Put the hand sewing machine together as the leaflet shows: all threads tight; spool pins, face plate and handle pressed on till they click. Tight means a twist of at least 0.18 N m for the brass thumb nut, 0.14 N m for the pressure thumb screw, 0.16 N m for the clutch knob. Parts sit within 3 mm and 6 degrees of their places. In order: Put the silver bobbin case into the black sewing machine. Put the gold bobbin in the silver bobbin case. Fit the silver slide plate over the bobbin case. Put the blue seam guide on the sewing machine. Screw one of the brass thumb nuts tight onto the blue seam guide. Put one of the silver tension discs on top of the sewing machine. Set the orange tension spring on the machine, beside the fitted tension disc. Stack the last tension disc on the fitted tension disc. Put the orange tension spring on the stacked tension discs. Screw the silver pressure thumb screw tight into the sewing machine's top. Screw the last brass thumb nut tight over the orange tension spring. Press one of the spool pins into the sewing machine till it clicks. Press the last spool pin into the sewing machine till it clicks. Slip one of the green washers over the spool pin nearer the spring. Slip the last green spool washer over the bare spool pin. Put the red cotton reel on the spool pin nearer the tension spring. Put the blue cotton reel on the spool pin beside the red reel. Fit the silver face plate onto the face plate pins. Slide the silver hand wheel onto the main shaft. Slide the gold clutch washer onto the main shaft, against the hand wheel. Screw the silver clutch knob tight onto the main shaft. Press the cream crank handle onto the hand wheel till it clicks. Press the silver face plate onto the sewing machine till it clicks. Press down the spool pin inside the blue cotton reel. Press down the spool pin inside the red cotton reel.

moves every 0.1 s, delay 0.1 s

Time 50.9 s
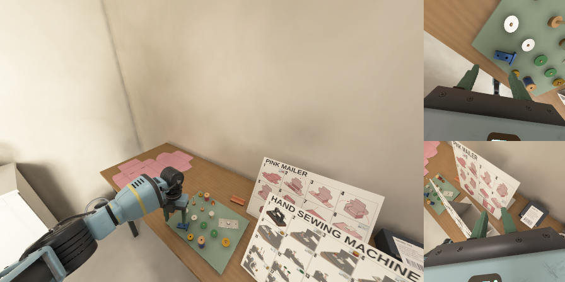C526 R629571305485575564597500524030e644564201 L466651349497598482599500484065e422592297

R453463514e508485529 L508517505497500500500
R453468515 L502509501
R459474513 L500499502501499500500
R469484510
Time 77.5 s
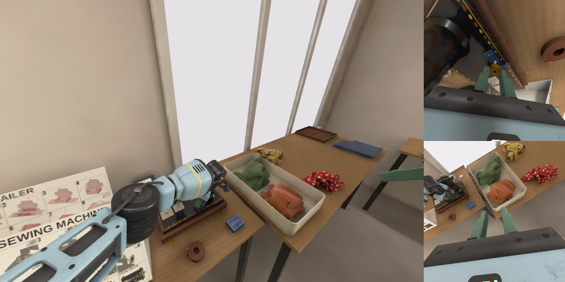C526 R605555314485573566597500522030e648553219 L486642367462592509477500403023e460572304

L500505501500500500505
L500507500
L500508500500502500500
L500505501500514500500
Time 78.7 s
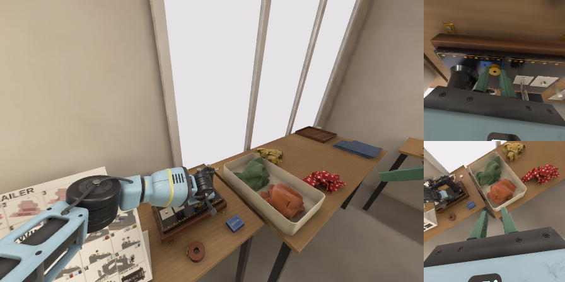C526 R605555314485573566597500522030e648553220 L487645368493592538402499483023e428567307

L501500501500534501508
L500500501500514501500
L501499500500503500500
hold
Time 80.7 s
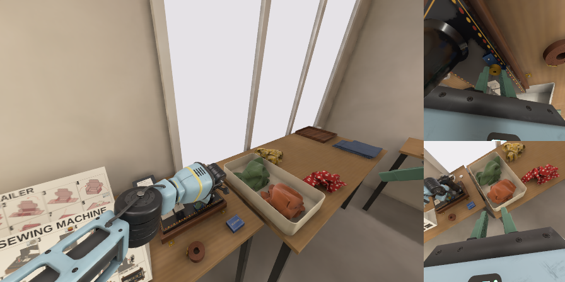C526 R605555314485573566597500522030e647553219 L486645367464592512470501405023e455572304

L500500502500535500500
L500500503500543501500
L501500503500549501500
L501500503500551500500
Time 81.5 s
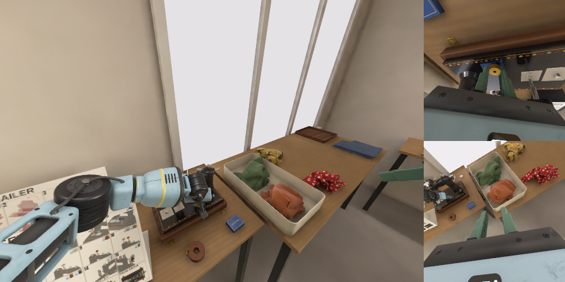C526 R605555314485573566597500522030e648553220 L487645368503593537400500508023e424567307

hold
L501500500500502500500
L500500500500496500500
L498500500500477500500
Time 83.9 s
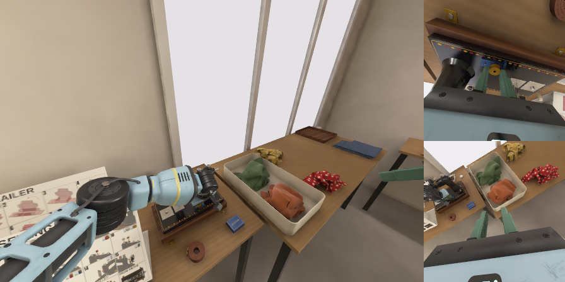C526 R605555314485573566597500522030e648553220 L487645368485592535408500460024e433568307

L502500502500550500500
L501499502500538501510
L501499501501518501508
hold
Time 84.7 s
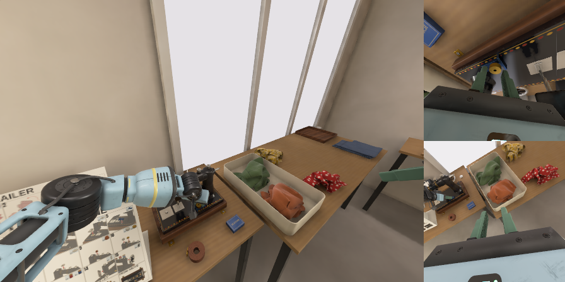C526 R605555314485573566597500522030e648553219 L487645368508592537403499523032e423566306

L499501499500469500500
L499501499500455500500
L498500500500450500500
L498500499500449500500
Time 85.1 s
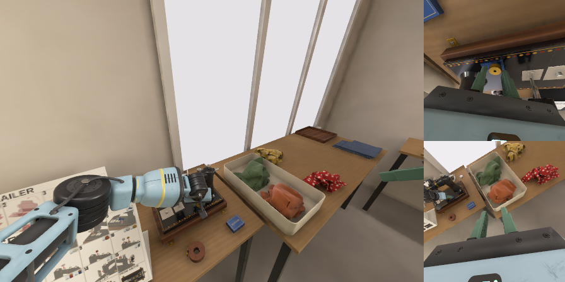C526 R605555314485573566597500522030e648553220 L487645368490592537404500474032e434568307

L498500498500448500500
L498500498500452500500
L499500498501461500500
L499501498501467500500
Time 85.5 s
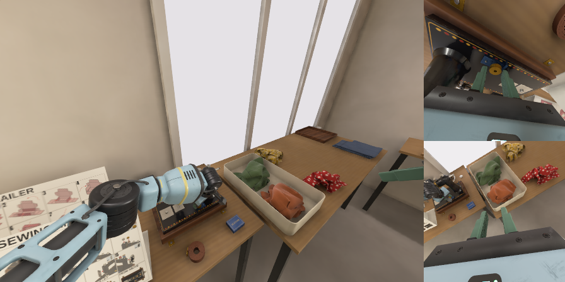C526 R605555314485573566597500522030e648553219 L486645368469593522441500419032e448571306

L499501499500472500488
L500500499500484500500
hold
hold
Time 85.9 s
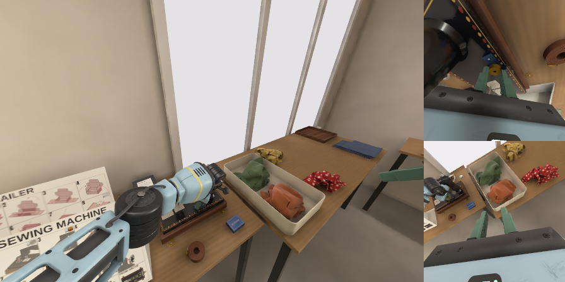C526 R605555314485573566597500522030e647553219 L486645367463592509478500402024e461573303

hold
L500500500500501500494
hold
hold
L500500501500515500500
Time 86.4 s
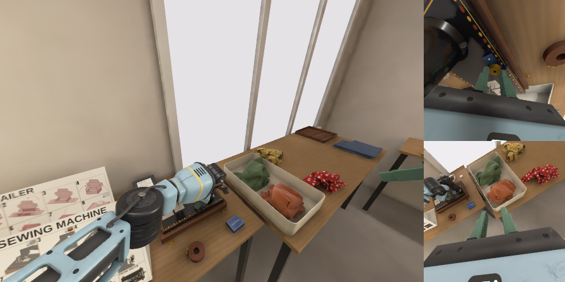C526 R605555314485573566597500522030e648553219 L486645367463592509478501402024e461573303

L500500502500529500500
L500500502500535500500
L501499503500541500500
L501499503500548500500
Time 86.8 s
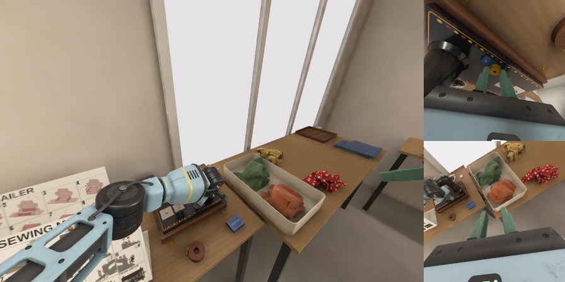C526 R605555314485573566597500522030e648553219 L486645367472592526432500426023e445570307

L501499503500551500500
L502499503500551500500
L502499503500551500500
L502499502500548500510
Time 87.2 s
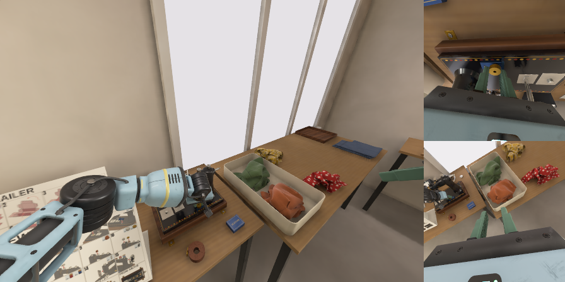C526 R605555314485573566597500522030e648553220 L487645368498593538400500495023e428567307

L502499502501532500508
L500499502501513500500
hold
L500500500500498500500
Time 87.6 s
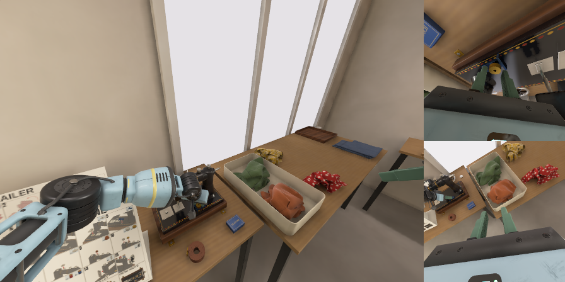C526 R605555314485573566597500522030e648553219 L487645368510592537403500524031e423567306

L499500500499482500500
L498500500499463500500
L499500500500453500500
L499500499500450500500
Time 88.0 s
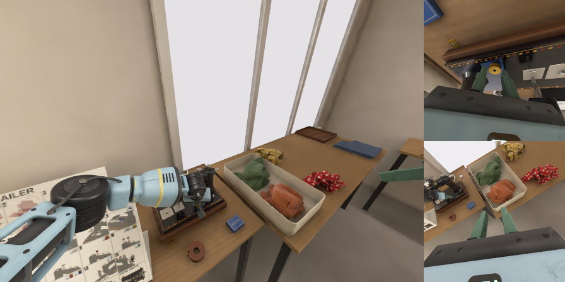C526 R605555314485573566597500522030e648553219 L487645368492593537402501478031e431568307

L498500499500449500500
L498501498500449500500
L499501497499455500500
L499500498499463500500
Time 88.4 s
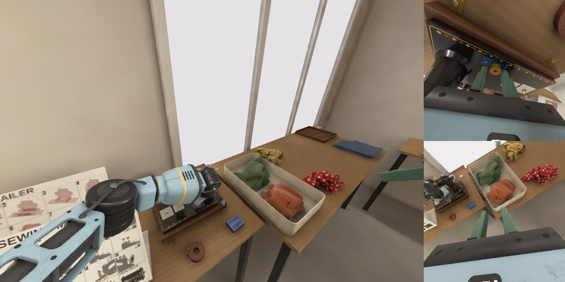C526 R605555314485573566597500522030e648553219 L486645368471593524437501422031e444570307

L499500499500468501500
L500500499500475501488
L500500499500488500500
hold
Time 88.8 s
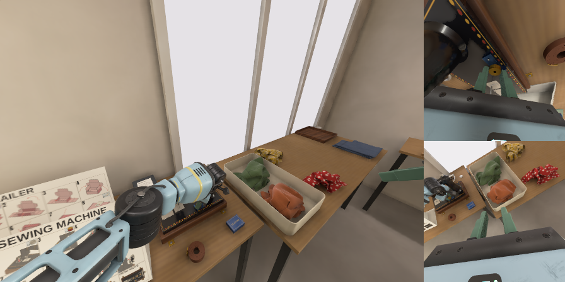C526 R605555314485573566597500522030e647553220 L486645367463593509476500403025e461573303

L499500501501500500500
L499500501501506500500
L500500502500520500493
L500500502500530500504
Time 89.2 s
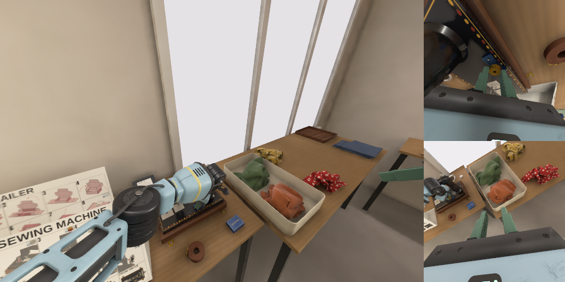C526 R605555314485573566597500522030e647553220 L486645367465593514463500407024e455573304

L500500503501536500500
L501499503500543500500
L501499504500549500500
L502499504500552500500
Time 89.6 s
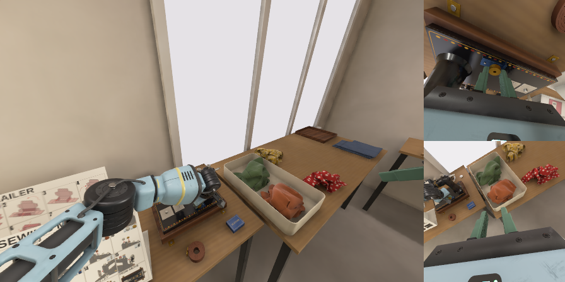C526 R605555314485573566597500522030e648553220 L486645367480593532416500446024e438569307

L502499503501552500500
L502499503501551500500
L502499503501544500510
L502499503501525500507
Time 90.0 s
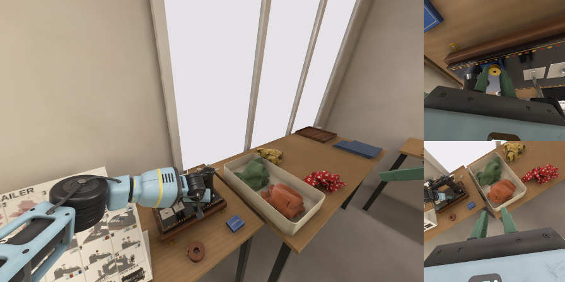C526 R605555314485573566597500522030e648553220 L487645368506593537401500517034e424567306

L501500501
L501500500500501500500
L500500499500494500500
L498500500500475500500
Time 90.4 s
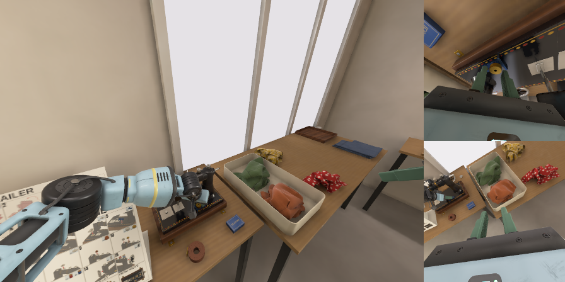C526 R605555314485573566597500522030e648553220 L487645368507593537402500520031e424567306

L498500500500458500500
L499500500500451500500
L498500499500450500500
L498500498500449500500
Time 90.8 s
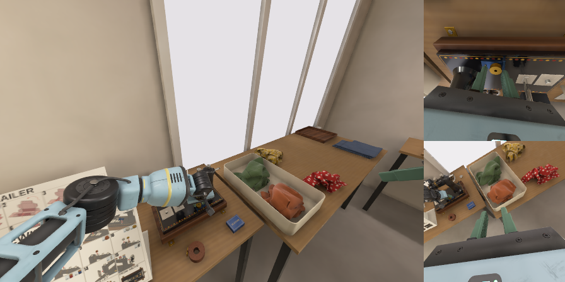C526 R605555314485573566597500522030e647553219 L486645368482593533412500452031e437569307

L498500498500451500500
L499500498500458500500
L499501498500465500500
L499501498500470500488
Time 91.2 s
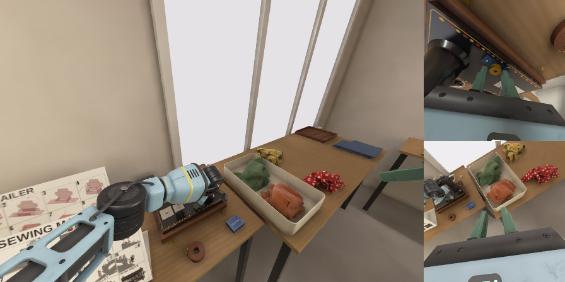C526 R605555314485573566597500522030e647553219 L486645367466593515460500409031e454572305

L500500499500480500500
hold
hold
L500500501500502500500
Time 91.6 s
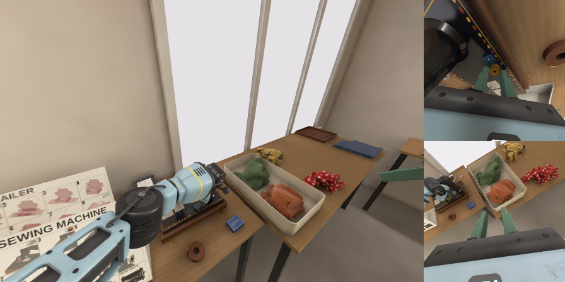C526 R605555314485573566597500522030e648553220 L486645367464593509477500403025e461573303

L500500502500512500493
L500500502500525500504
L500500502500532500500
L501499503500539500500
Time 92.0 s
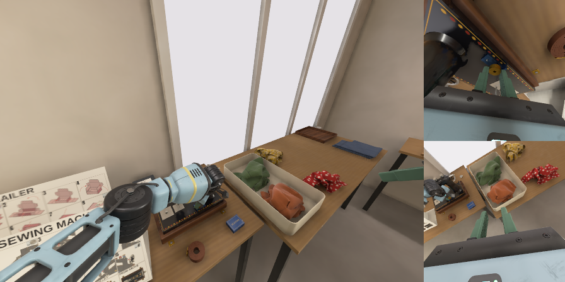C526 R605555314485573566597500522030e648553220 L486645367467593518453500412025e454572305

L502499503500546500500
L502499503501551500500
L502499503500552500500
L502499503500551500500
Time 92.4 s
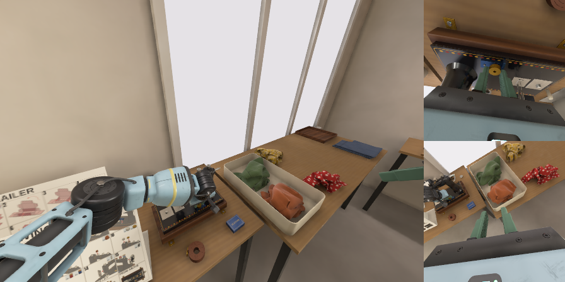C526 R605555314485573566597500522030e648553220 L487645368489593536404500472025e432568307

L503499502501550500510
L502499502501536500507
L500499501500515500500
L500500500500491500500
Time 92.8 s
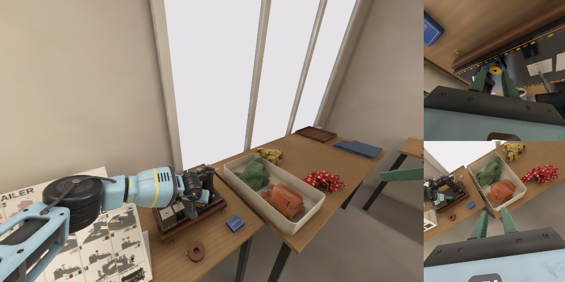C526 R605555314485573566597500522030e648553219 L487645368508593537403500523032e423567306

L499500500500468500500
L498501500500454500500
L498500500500449500500
L498500499500448500500
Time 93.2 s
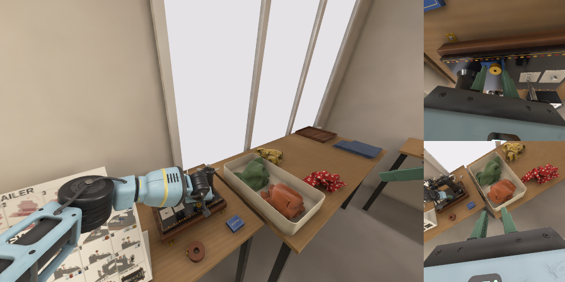C526 R605555314485573566597500522030e648553220 L487645368486593535407500463032e434569307

L498500498500449500500
L499500497500454500500
L499500498500462500500
L499501499500468500500
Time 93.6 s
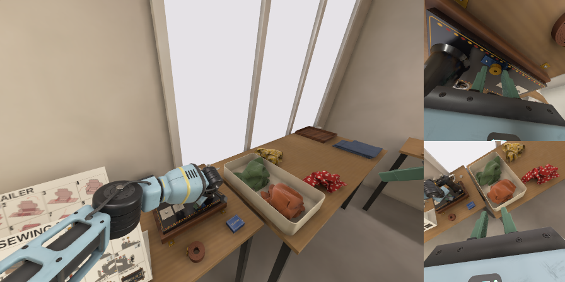C526 R605555314485573566597500522030e647553220 L486645367467593518453500412032e451572305

L499501499500473500488
L500500499500485501500
hold
hold
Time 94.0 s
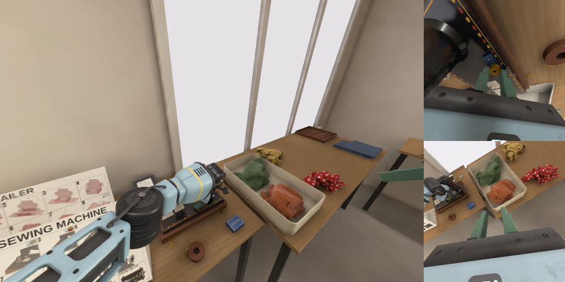C526 R605555314485573566597500522030e647553219 L486645367463592508477500403024e462573303

L500500501501501500494
hold
hold
hold
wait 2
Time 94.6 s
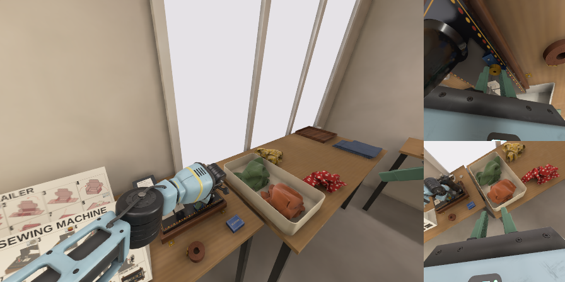C526 R605555314485573566597500522030e648553220 L486645367463592509476500403023e461573303

hold
L499500503500513500500
L500500503500527500500
L500499503501533499500
L500499504500539499500
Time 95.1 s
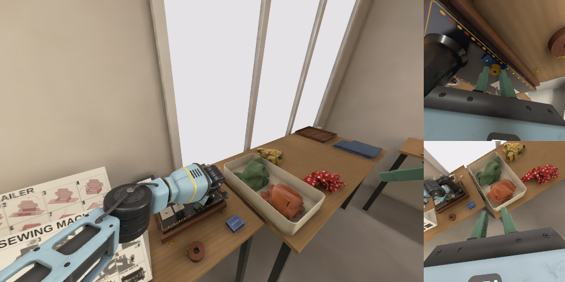C526 R605555314485573566597500522030e648553220 L486645367468593520446500416023e449571306

L501499504500546500500
L501499504501550500500
L502499504501551500500
L502499504501551500500
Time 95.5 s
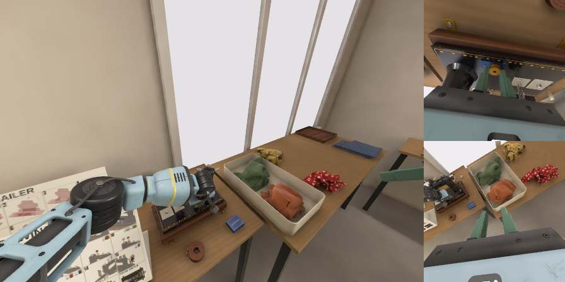C526 R605555314485573566597500522030e648553220 L487645368490593536404500473023e432568307

L502499503502550500510
L502499503502534500508
L501499503501514500500
hold
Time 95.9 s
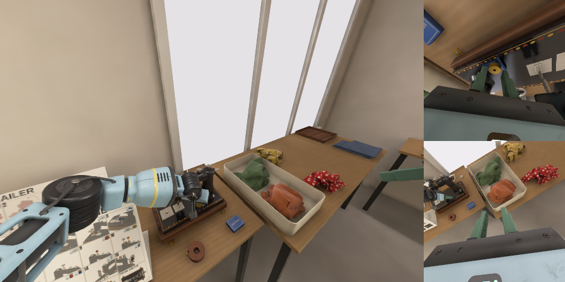C526 R605555314485573566597500522030e648553219 L487645368509592537403500523031e424567306

hold
L499500499500485500500
L498500500500465500500
L499500500500454500500
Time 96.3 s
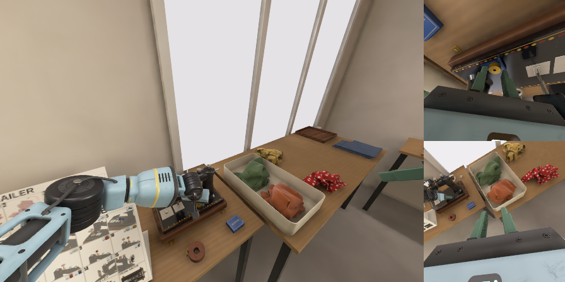C526 R605555314485573566597500522030e648553220 L487645368499592538400500497031e427567307

L499500499499450500500
L498501498499449500500
L498501498500449500500
L498500498500454500500
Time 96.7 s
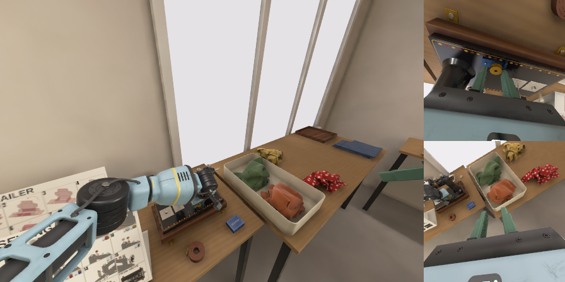C526 R605555314485573566597500522030e648553220 L486645368473593526430500428031e444571307

L499500498500462500500
L499500498500468500500
L500500499500475500488
L500500499500487500500
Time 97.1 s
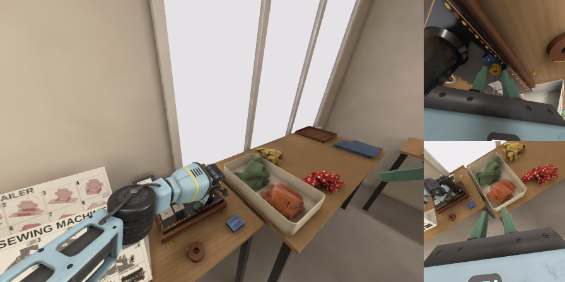C526 R605555314485573566597500522030e648553220 L486645367464593509474500403025e460573303

L500500501501497500500
hold
L500500502500505500500
L500500502500517500494
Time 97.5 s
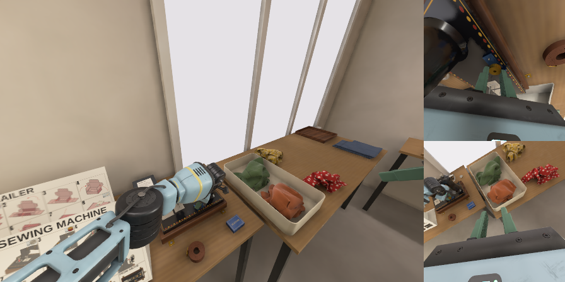C526 R605555314485573566597500522030e648553220 L486645367464593509475500403024e460573303

L501500503501528500500
L501500503501533500500
L501500504500540499500
L502499504500548500500
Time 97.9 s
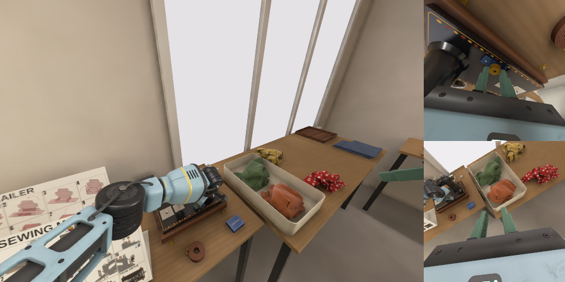C526 R605555314485573566597500522030e648553220 L486645368472593525432500426024e445571307

L503499503501552500500
L503499502501552500500
L503499502500552500500
L503499501500548500510
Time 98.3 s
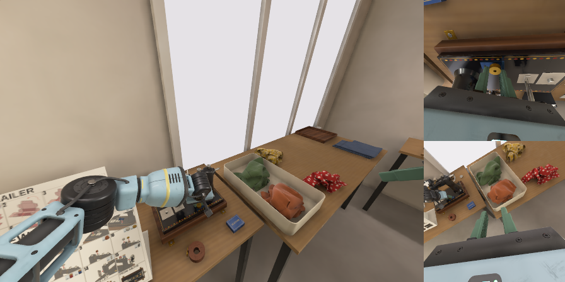C526 R605555314485573566597500522030e648553220 L487645368494593537401500486023e432568307

L502499501501531499508
hold
L500500500500502500500
L500500500500498500500
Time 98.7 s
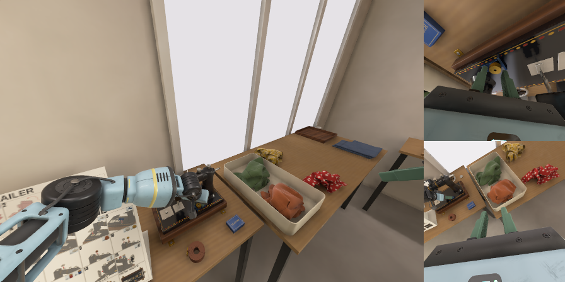C526 R605555314485573566597500522030e648553219 L488645368509593537403500523031e423567306

L499500500500481500500
L498500500499462500500
L498500500499452500500
L498501499500449501500
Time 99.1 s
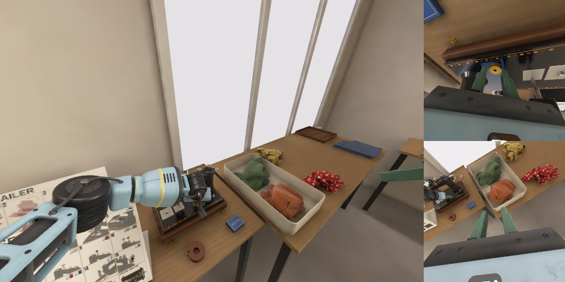C526 R605555314485573566597500522030e648553220 L487645368491593536403501475031e432568307

L498501498500449501500
L498500498500450500500
L498500498500456500500
L499500498500464500500
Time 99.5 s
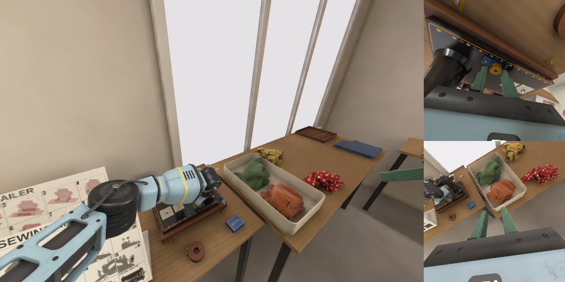C526 R605555314485573566597500522030e648553219 L486645368469593520446500416031e449572306

L500500499500468500500
L500500499500476500488
L500501499500489500500
hold
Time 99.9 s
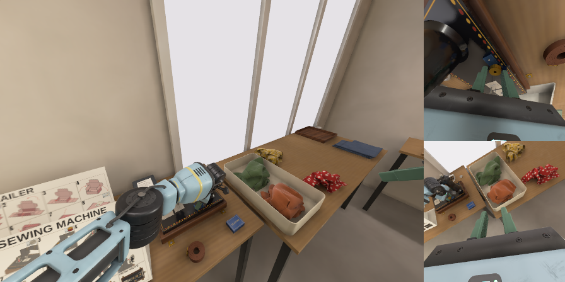C526 R605555314485573566597500522030e647553220 L486645367464593508478500402024e462574303

hold
L499500502501508500500
L499499503501521500494
L500499503501529500500
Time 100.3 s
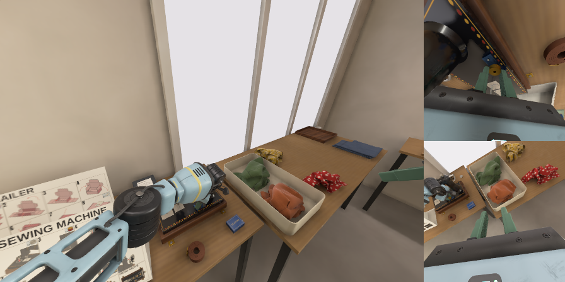C526 R605555314485573566597500522030e647553220 L486645367465593513464500407024e455573304

L500499504501534500500
L501499504500542500500
L501499504500549500500
L502499503501551500500
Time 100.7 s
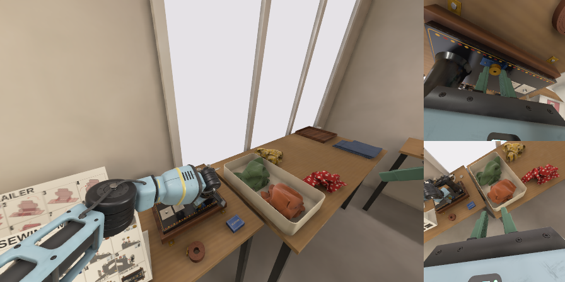C526 R605555314485573566597500522030e648553220 L486645368479593531417500444023e439569307

L502499503501552500500
L503499503501551500500
L502499502501545500510
L501498502501527500508
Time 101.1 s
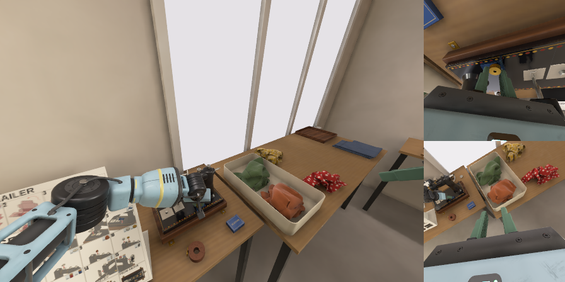C526 R605555314485573566597500522030e648553220 L487645368503593537400500507024e427567307

hold
L501500500500502500500
L500500500500496500500
L499500500500477500500
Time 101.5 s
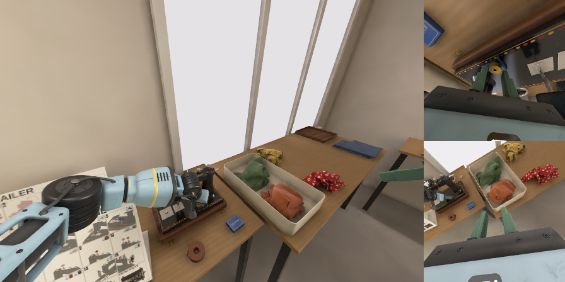C526 R605555314485573566597500522030e647553219 L487645368508593537402500522031e423567306

L498501500499459500500
L498501499500451500500
L498500499500450500500
L498500498500449500500
